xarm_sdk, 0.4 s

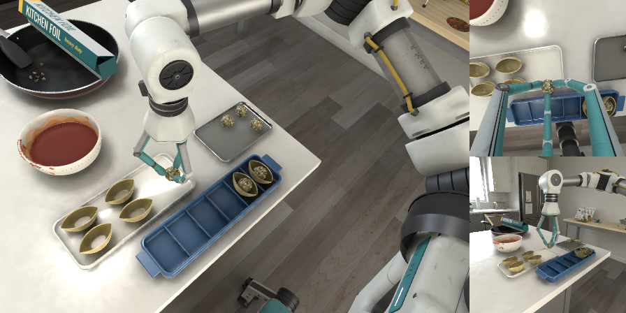R 496 19 80, 0 -1 -100, -69 -73 1, 23, tips 0 -17 199, 16 9 199, -16 9 199. Base. Camera 235 261 656, 27 -51 -81, -77 -62 14
arm.set_servo_cartesian([495.5, 18.9, 79.5, 179.7, -0.2, -43.5])
arm.set_gripper_position(111)
arm.move_thumb(0.0, -17.5, 198.9)
arm.move_index(15.9, 8.7, 198.9)
arm.move_middle(-15.6, 8.5, 198.8)
base.move(0.0, 0.0, 0.0)

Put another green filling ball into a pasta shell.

arm.set_servo_cartesian([503.5, 105.9, 78.4, 180.1, -0.3, -45.1])
arm.set_gripper_position(36)
arm.move_thumb(0.0, -15.5, 198.6)
arm.move_index(11.6, 6.5, 197.7)
arm.move_middle(-11.5, 6.4, 197.7)
base.move(0.0, -0.2, 0.0)
